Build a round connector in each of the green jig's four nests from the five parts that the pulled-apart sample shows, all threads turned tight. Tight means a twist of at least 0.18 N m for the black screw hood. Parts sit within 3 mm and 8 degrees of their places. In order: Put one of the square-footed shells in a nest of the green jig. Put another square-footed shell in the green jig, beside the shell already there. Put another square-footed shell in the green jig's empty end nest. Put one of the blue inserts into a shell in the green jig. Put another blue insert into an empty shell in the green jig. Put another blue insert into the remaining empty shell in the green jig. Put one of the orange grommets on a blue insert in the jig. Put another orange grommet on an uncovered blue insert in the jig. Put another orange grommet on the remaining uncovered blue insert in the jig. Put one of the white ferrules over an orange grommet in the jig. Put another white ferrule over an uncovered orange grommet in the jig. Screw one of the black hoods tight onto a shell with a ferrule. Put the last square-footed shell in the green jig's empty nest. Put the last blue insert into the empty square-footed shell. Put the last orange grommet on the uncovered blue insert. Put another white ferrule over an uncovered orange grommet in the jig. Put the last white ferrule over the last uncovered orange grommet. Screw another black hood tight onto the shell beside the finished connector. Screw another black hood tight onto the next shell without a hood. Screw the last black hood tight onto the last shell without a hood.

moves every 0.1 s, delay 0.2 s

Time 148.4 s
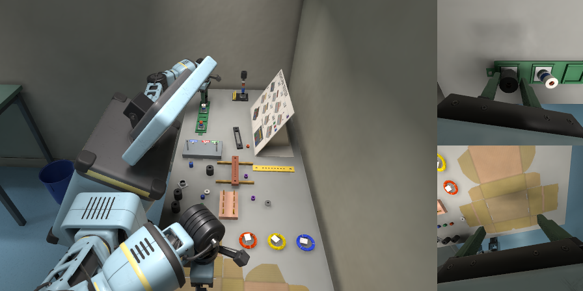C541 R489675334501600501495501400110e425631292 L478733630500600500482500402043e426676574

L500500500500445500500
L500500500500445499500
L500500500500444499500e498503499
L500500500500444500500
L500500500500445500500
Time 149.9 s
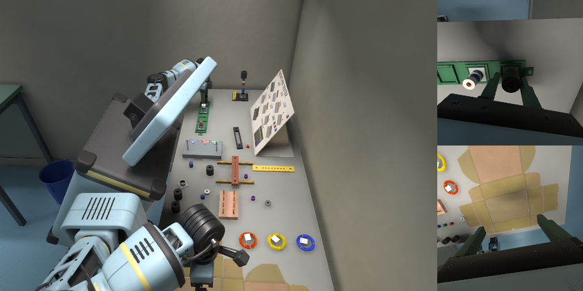C541 R489675334501600501495501400110e425631292 L478733630500600500520500598043e426677574

L500500500501499500500
L500500500500535500500e500502500
L500501498499553501500
L500501498499557501500
L500501498499557500497
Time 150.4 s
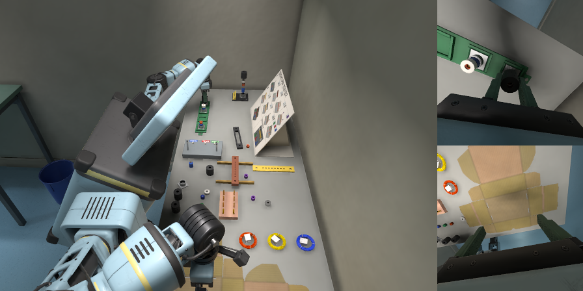C541 R489675334501600501495501400110e425631292 L478733630500600501493499600034e425678574

L500501498499557500497e500502500
L500501498499558501497
L500501498499557501497
L500501498499557501497
L500501498499557500497e501501501
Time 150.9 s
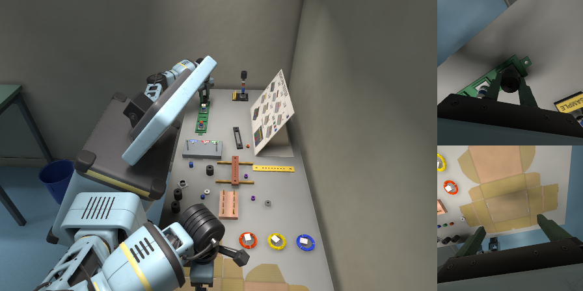C541 R489675334501600501495501400110e425631292 L478733630500600501588500548034e425677574

L500501498499557500497
L500501498499557501497
L500501498499557501497
L500501498499557501497e501501500
L500501498499557501500
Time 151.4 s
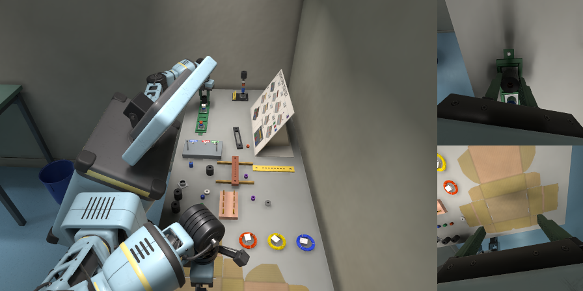C541 R489675334501600501495501400110e425631292 L478733630500600501586501449034e425677574

L500501498499557501500
L500501498499557501500
L500501498499557501500e500502499
L500501498499557501500
L500501498499557501500
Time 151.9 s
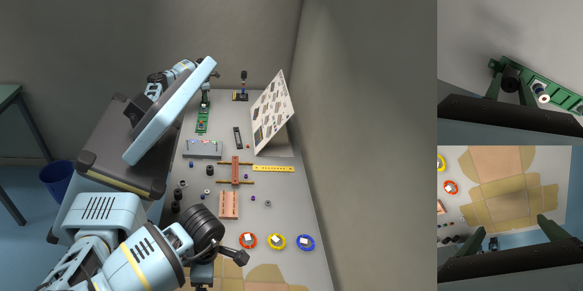C541 R489675334501600501495501400110e425631292 L479733630500600501510501400034e425676574

L500501498499557501500
L500501498499557501500e501501500
L500501498499557501500
L500501498499557501500
L500501498499557501500
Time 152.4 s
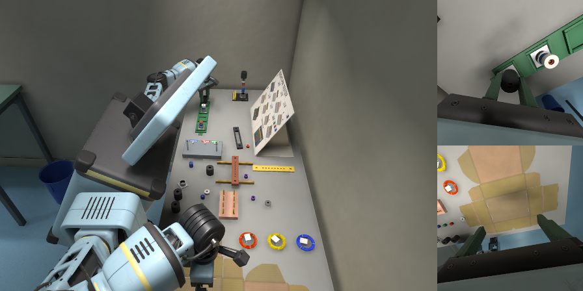C541 R489675334501600501495501400110e425631292 L479733630500600501419500441034e425677574

L500501498499557500500e500502500
L500501498499551500497
L500501498499542501497
L500501498499526501500
hold
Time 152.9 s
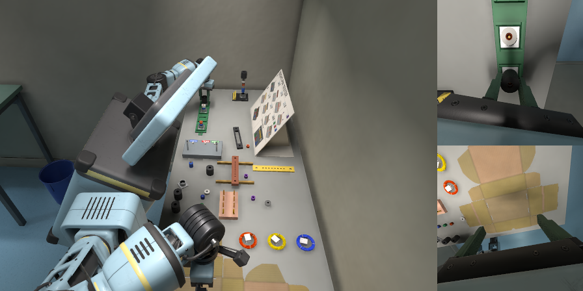C541 R489675334501600501495501400110e425631292 L478733630500600501407500536034e425677574

hold
L500501498499502500500
hold
hold
L501501498499479500510
L501501498499456500500
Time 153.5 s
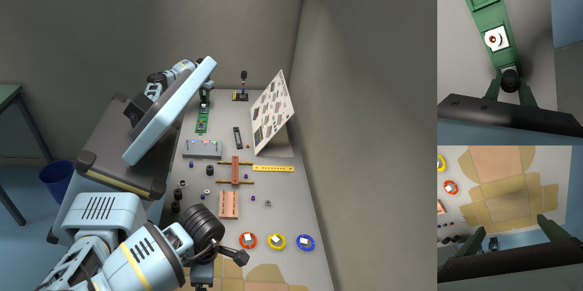C541 R489675334501600501495501400110e425631292 L478733630500600501417500555034e425676574

L501501498499446500500e501503499
L500500499500445500500
L500500500500444500500
L499500500500445500500
L500500500500445499500
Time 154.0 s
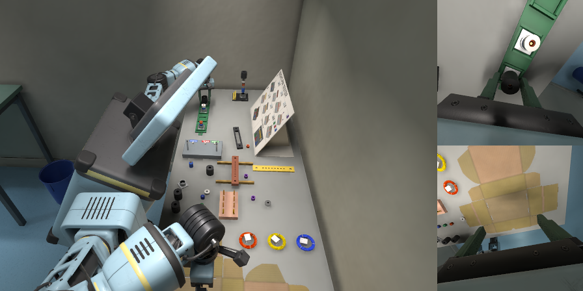C541 R489675334501600501495501400110e425631292 L479734630500600500403500476044e426677574

L500500500500444499500e499501500
L500500500500444500500
L500500500500445500500
L500499500500445500500e500503499
L500500500500444500500
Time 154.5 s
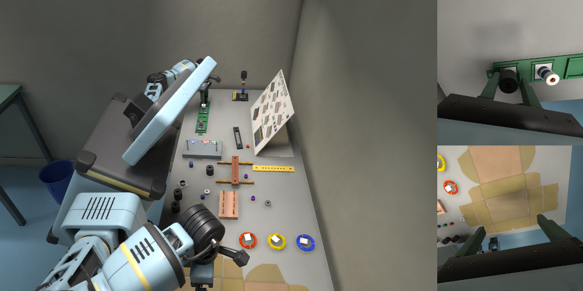C541 R489675334501600501495501400110e425631292 L478734630500600500472500404044e425677574

L500500500500444499500
L500500500500444499500
L500500500500445500500
L500500500500445500500e503502501
L500500500500445500500
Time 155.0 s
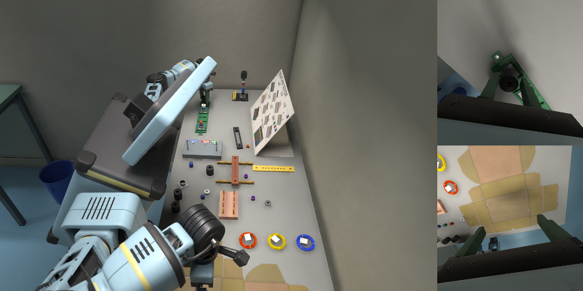C541 R489675334501600501495501400110e425631292 L478734630500600500576500435044e425677574

L500500500500444499500
L500500500500444499500
L500500500500445499500e500503500
L500500500500445500500
L500500500500444500500
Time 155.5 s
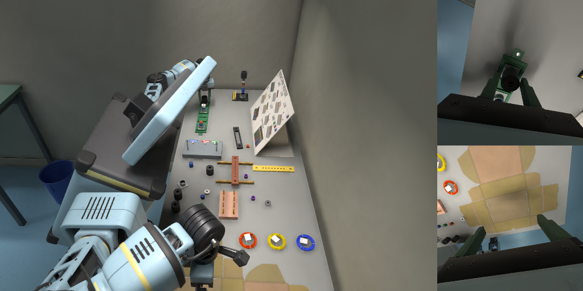C541 R489675334501600501495501400110e425631292 L478734630500600500598500522044e425677574

L500500500500444500500
L500500500500445499500e501502501
L500500500500445499500
L500500500500446500500
L500500500500451500500
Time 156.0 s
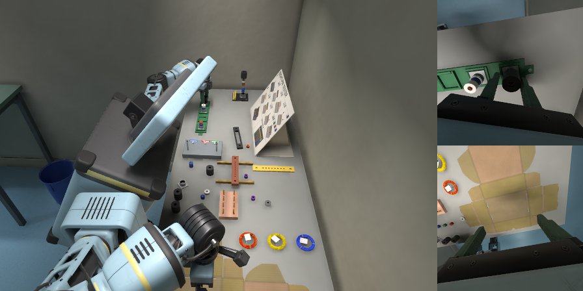C541 R489675334501600501495501400110e425631292 L478734630500600500521500598044e425678574

L500500500500464500487
L500500500500500500500e501503500
L500500500500536500500e500503500
L500501499500553500500
L502500498499557500500
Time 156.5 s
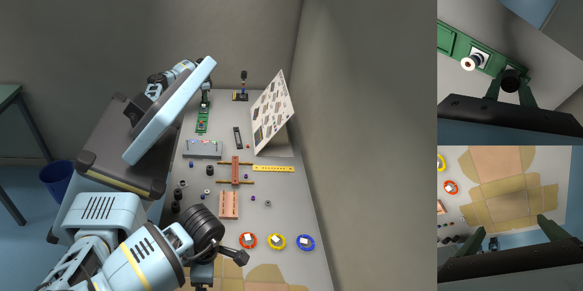C541 R489675334501600501495501400110e425631292 L478734630499600500494500600034e426678574

L502501497499559500495
L503501497499559500500e501503500
L502501496499560500500
L502501496499561500500
L501501497499561501500
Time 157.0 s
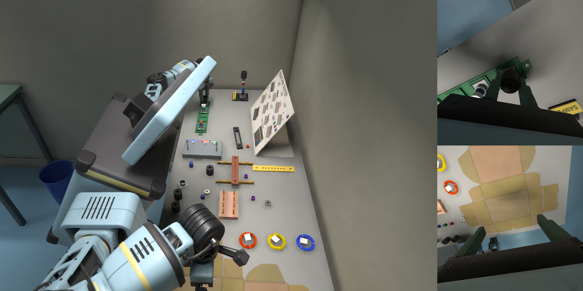C541 R489675334501600501495501400110e425630292 L478734630500600501582499558034e425678574

L500501499499560501500
L500501500500559500500e501502501
L501501500500560500500
L501502500500560500500
L502502500500560500500
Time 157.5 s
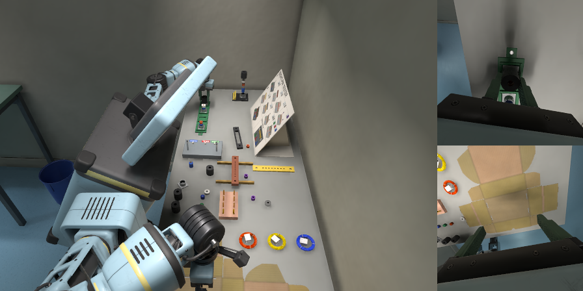C541 R489675334501600501495501400110e425631292 L478733630500600500591500458034e425677574

L502502499500559501500
L503502499500559501500e502501500
L503502499499559500500
L503502499499559500500
L503502498499560500500
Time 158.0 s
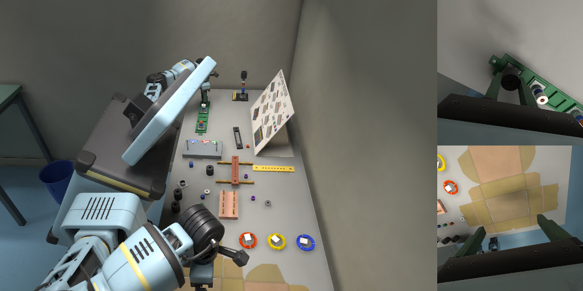C541 R488675334501600501495501400110e425631292 L477733630500600501511501401034e425677574

L503502497499560501500e501500499
L502503497500559501500
L502504497500560501500
L500505497499560501500e501502500
L501506496498558501500
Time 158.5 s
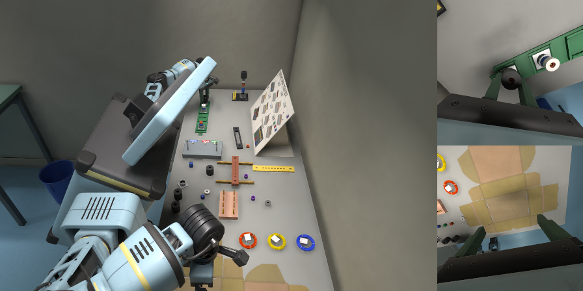C541 R489675334501600501495501400110e425631292 L478732631500600502419501441034e425676574

L502507495497551501500
L501507495498542502500
L501507496498525502500
hold
L500508498498502501500
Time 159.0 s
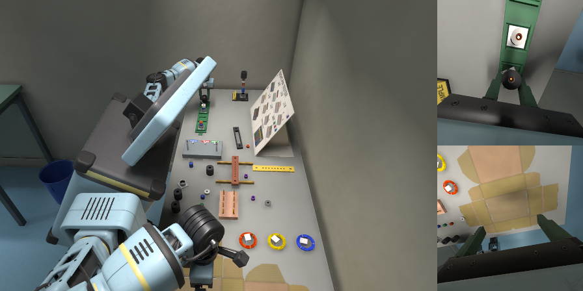C541 R488675334501600501495501400110e425631292 L479732630501600502401500516033e425676574

hold
L500507498498497501510
L500507498498477500500
L500507499498456500500e501502499
L499501500499446500500e501504499
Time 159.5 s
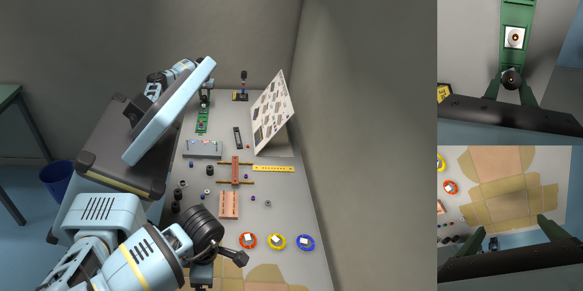C541 R489675334501600501495501400110e425631292 L479734630500600501400500505043e425676574

L500499500500445500500
L500500500500445500500
L500500500500445500500
L500500500500444500500
L500500500500448500500
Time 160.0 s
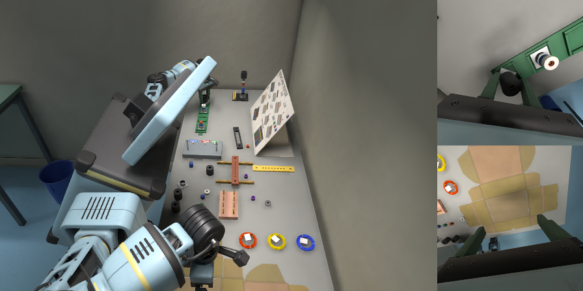C541 R489675334501600501495501400110e425631292 L479734630500600500435500424043e426677574

L500500500500467500500e500503499
L500500500500492500488
L500500500500521500500
L500500498499544500500
L500500497499554500500
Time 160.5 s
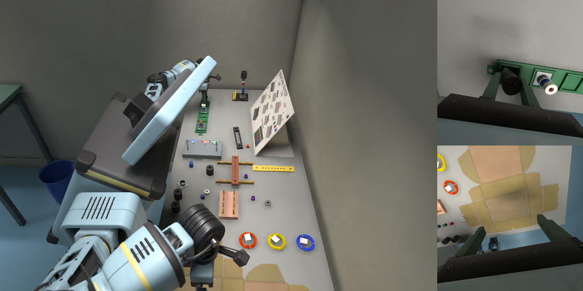C541 R489675334501600501495501400110e425631292 L478734630500600501484501401038e426677574

L501500496499557500500
L500500497499557501500e501502500
L500500499499556501496
L500500501499555500500
L498500501500552500500
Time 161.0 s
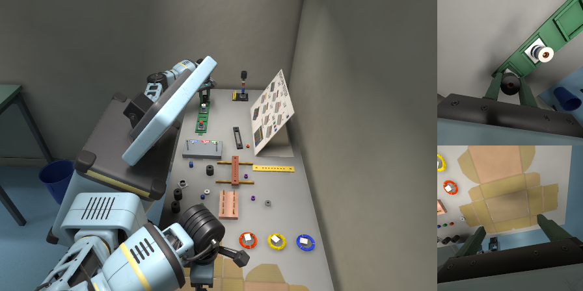C541 R489675334501600501495501400110e425631292 L479734629500600500405500470034e426677574

L497502500501534501500
L498502501501512501500
hold
hold
L497502501500511501505
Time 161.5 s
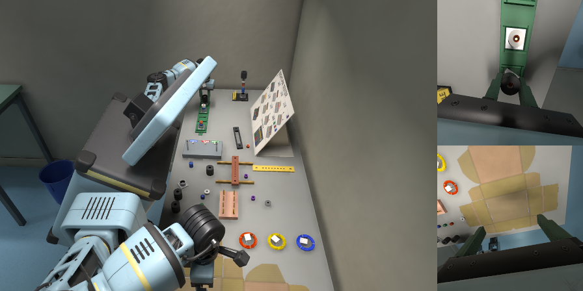C541 R489675334501600501495501400110e425631292 L479734630501600500402501519033e426676574

L497502501500521501500
L497502500500516501500
hold
hold
hold
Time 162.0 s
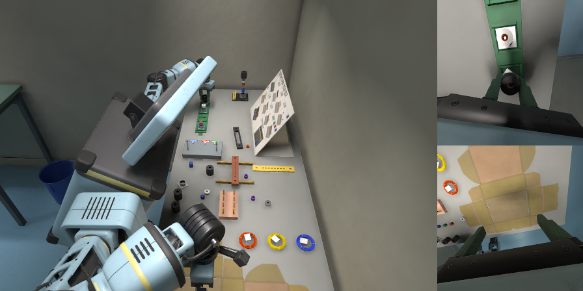C541 R489675334501600501495501400110e425631292 L479734630501600501408500540033e425676574

hold
L498502499499511501500e502504500
L498502499499521501500
L498502499499516501500
hold
hold
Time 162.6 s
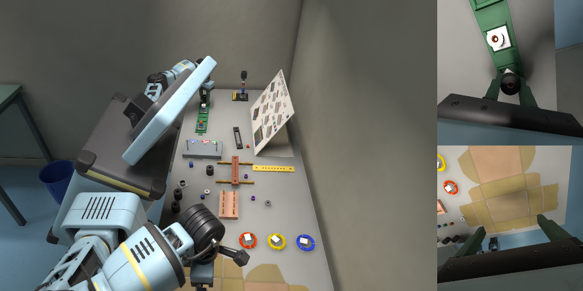C541 R489675334501600501495501400110e425631292 L479734630501600501417500556033e425677574

L499501498499476500510
L499501498499453500500
L499500500500445500500
L501500500500445500500e500501499
L501500500500445500500
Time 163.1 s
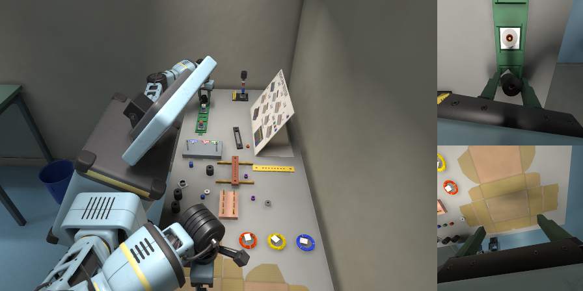C541 R489675334501600501495501400110e425631292 L478734630500600500400500507043e425676574

L500500500500444500500
L500500500500444500500
L499500500500445500500e501503500
L498501500500445500500
L498501500500447500500
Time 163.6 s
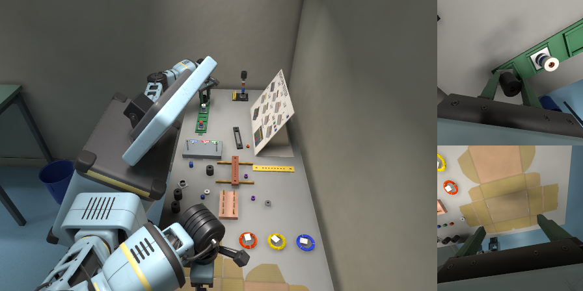C541 R489675334501600501495501400110e425631292 L479734630500600500435500424044e426676574

L499501500499466500500
L500500500499490500488
L501500500500520500500
L500500500500543500500
L501501500500554500500e499502499
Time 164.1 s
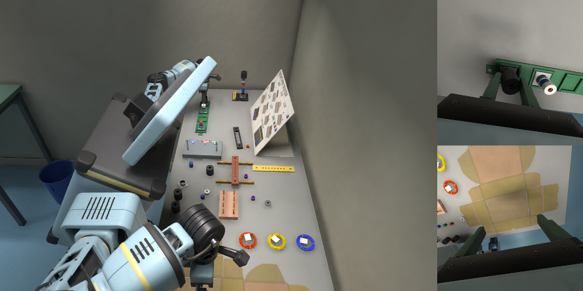C541 R489675334501600501495501400110e425631292 L478734630500600500486500401037e426677574

L500502498499557500500
L501502497499559500500
L499503499499559501496
L500502499498559501500e502501499
L500501499499555500500
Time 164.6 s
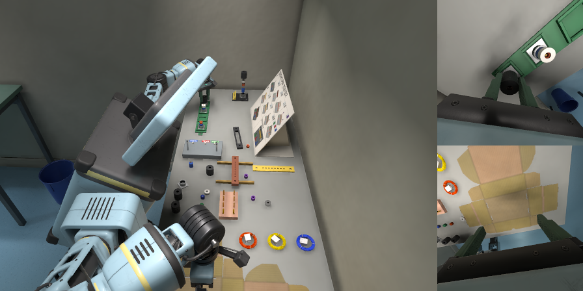C541 R489675334501600501495501400110e425631292 L478734630500600501406500465034e425676574

L500501499500535500500
L500501500500516500500
hold
L501501500
L501501500500503500511
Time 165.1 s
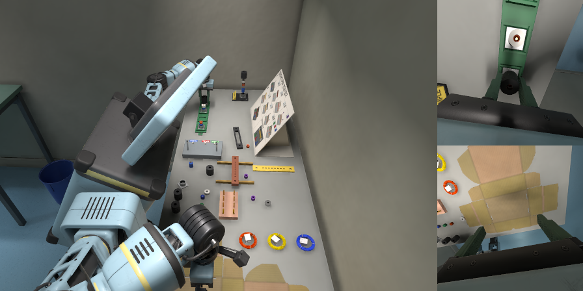C541 R489675334501600501495501400110e425630292 L478734630500600500401500515034e425677574

hold
hold
hold
L500498500
L500492500
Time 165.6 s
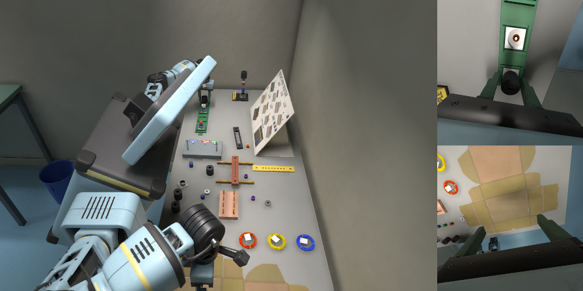C541 R489675334501600501495501400110e425630292 L478734630500600500401500517045e426677574

L500485500
L500477500
L500471500500500500496
L500472500
L500477500
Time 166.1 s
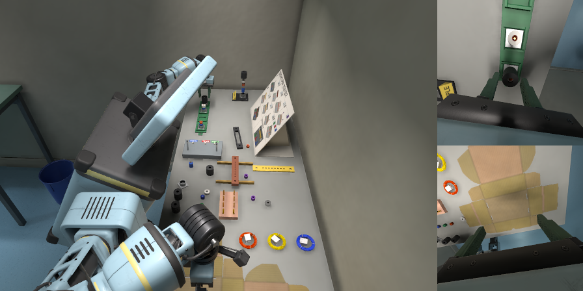C541 R489675334501600501495501400110e425630292 L478725630500600500402500517041e426675574

L500487500
hold
hold
hold
B498501498
L500500500 B490503492
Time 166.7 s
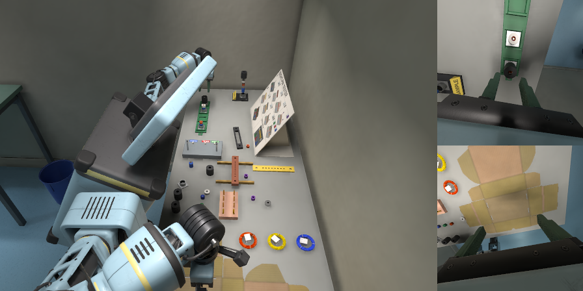C541 R489675334501600501495501400110e425630292 L478718630500600500402500517041e426674574

B480507484
B469511476
B460515469
B452518462
B446520456
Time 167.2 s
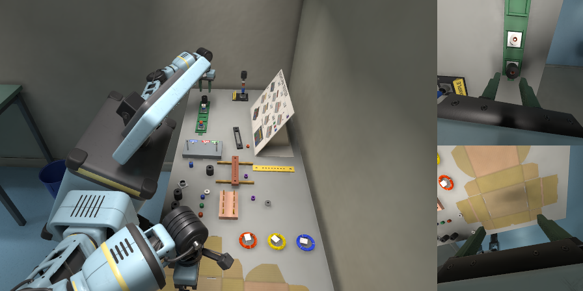C541 R474675334500600501489501401110e403630296 L480718629500600500403500523041e424674578

B442522453
B439524451
B438524450
B439524451
B442522454
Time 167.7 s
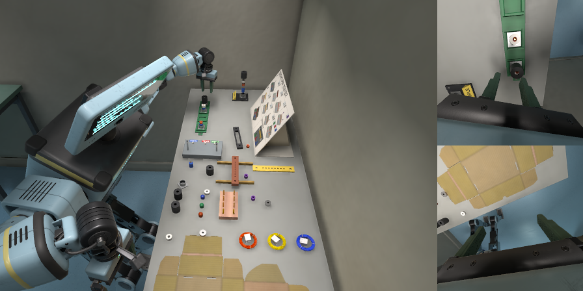C541 R432675337501600501474501403110e361630309 L483718629500600500407500537041e421674585

B447520457
B453518462
B461515468
B470511476
B480507484
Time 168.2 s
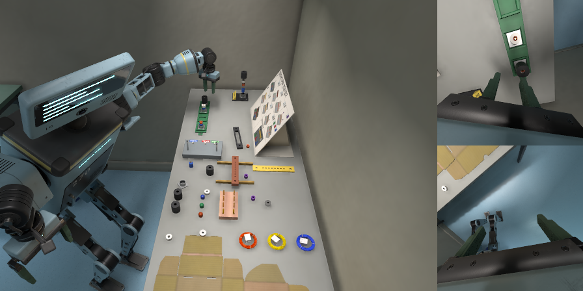C541 R384675351501600500457501410110e306631337 L487718628500600500416500554041e418674597

B491503492
hold
hold
hold
hold
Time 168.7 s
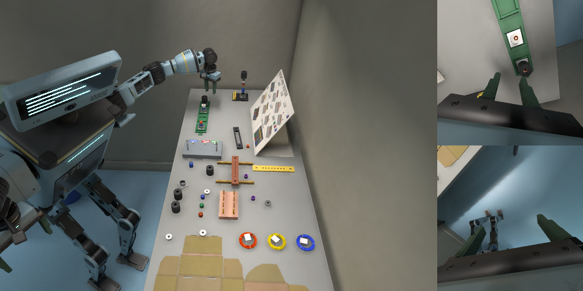C541 R374675354501600500453501412110e298630343 L488718627500600500418500557041e418674599

L500500490500498500500
L501501477500496500500
L501501464500493500500
L501501455500491500500
L501501450500490500500
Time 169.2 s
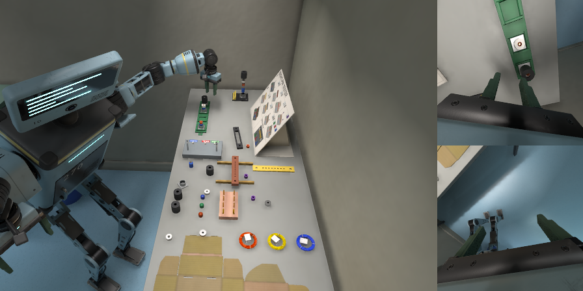C541 R374675354501600500453501412110e298630343 L489719622500600500416500555041e416675599

L500502448499490500500e496503501
L500502447499490500500e502505499
L500501447499490500500
L499501447499490500500
L498502447499490501500
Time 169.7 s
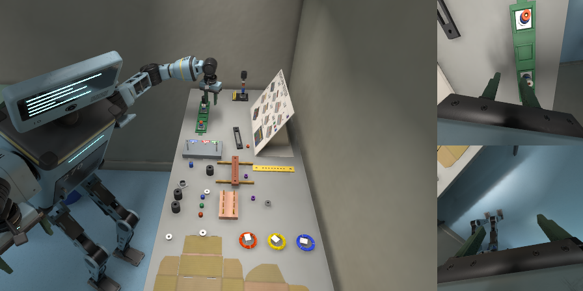C541 R374675354501600500453501412110e298630343 L489719596500600500408500539041e413677600

L497502447499489500500
L496501448500489500500
L495501448500490500500
L494501448499490500500
L492502448499490500500
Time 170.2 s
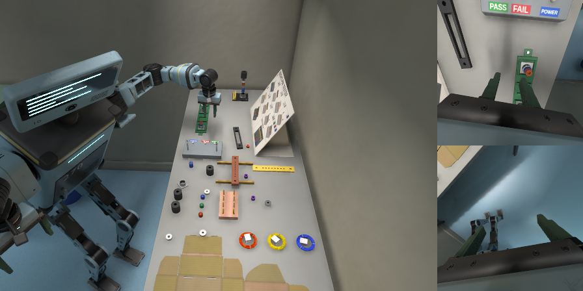C541 R374675354501600500453501412110e298630343 L488720568500600500402500520041e418675598

L491502449499490500500
L490501449499489500500
L489501449499489501500
L488501449500490501500
Re501500500 L487501450500490500500e527489480
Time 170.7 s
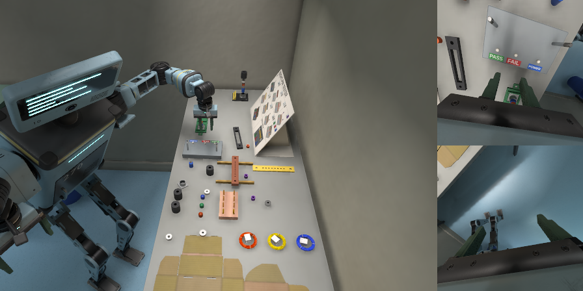C541 R374675354501600500453501412110e298630343 L483721537501600500400501499041e431670591

L485501450499490500500e526487478
L484501451499489500500
L483502451500489500500
L483502451500490500500
L482501451499490500500e527489465
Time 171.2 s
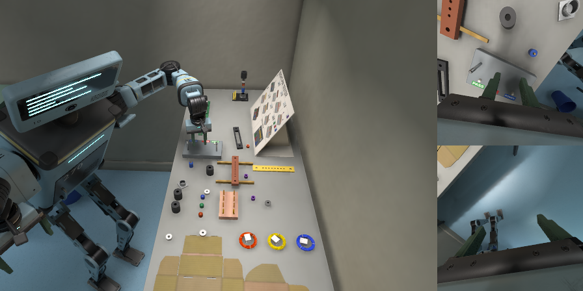C541 R374675354501600500453501412110e298630343 L475721509500600500402500480041e447664578

L481501452499490500500e526489461
L482503456500490500500e523490462
L484505459500491501500e520492463
L486508465499492501500
L488511470499493500500
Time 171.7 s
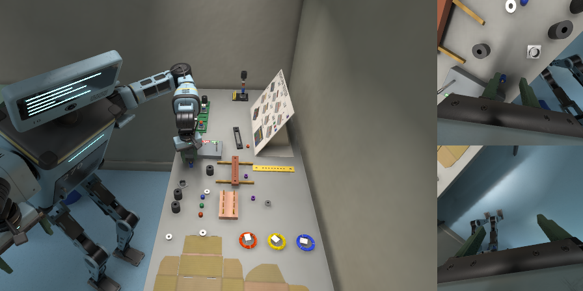C541 R374675354501600500453501412110e298630343 L466722486501600501407501464041e458659561

L491516478500494500500
L493520484500495500500
L496525491499496500500
L498526496499497500500
L499522499e502507495
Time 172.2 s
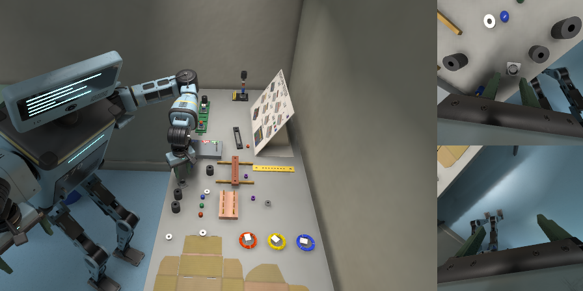C541 R374675354501600500453501412110e298630343 L460730471500600501412500452041e465660546

L500516500
L501508500
L500503500
hold
hold
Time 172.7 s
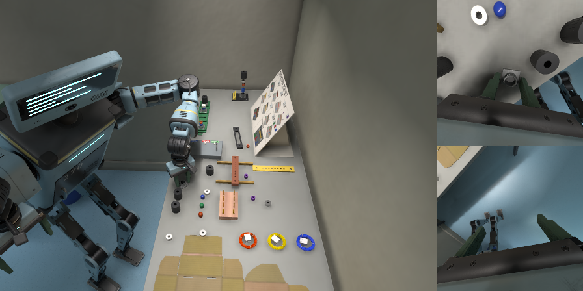C541 R374675354501600500453501412110e298630343 L460740470500600500414500450041e466664544

L500500500500500500481
hold
hold
hold
L500498500
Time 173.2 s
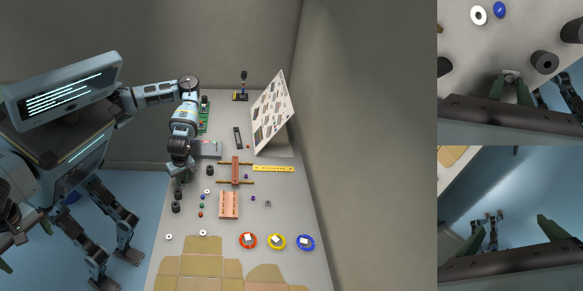C541 R374675354501600500453501412110e298630343 L460740470500600500414500450025e466664544

L500489500500499500495
L501478501
L503472503500497500500
L503471507500495500500
L505474513500494500500
L508478519500494500500
